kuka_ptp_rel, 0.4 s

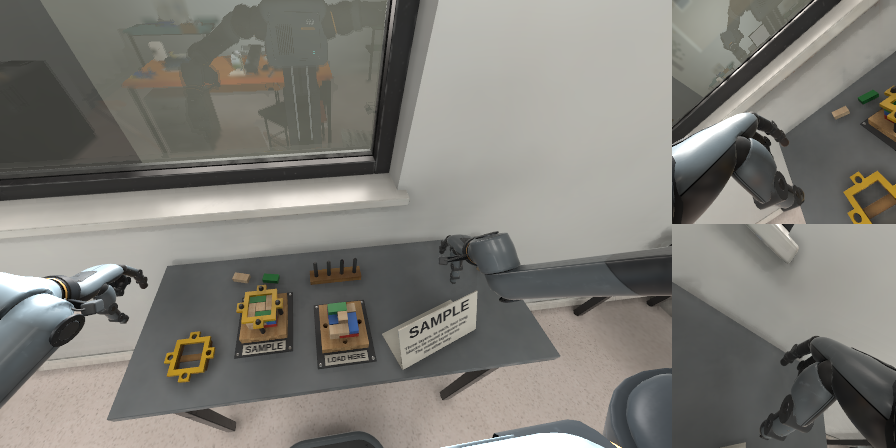R joints 69 90 -118 114 9 -36 109, 508 -387 909, -1 -7 -100, 98 -22 1, 56, tips 17 -3 124, 28 95 125, 6 44 74, -13 41 67. L joints -24 60 7 130 43 -59 27, 454 395 998, 0 -1 -100, -100 1 0, 41, tips 17 -7 123, 27 -85 125, 6 -44 74, -13 -40 67. Torso joints 761. Base. Camera 130 -10 1517, 68 -9 -72, -13 -99 0

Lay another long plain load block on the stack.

R: PTP_REL {A1 -3.14, A2 -3.31, A3 2.51, A4 -11.99, A5 13.34, A6 -2.14, A7 7.78}
R: GRIP(55.5)
L: PTP_REL {A1 -0.01, A2 -0.03, A3 -0.05, A4 0.00, A5 -0.07, A6 0.03, A7 0.01}
L: GRIP(40.4)
